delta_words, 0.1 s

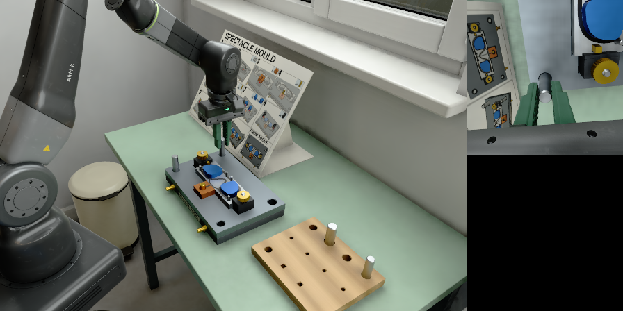R -31 542 874, -1 100 0, -85 -1 -52, 15. Camera 611, 0 56 83, 100 0 0

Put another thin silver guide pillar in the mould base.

R down 7 tipaway 0 close 15
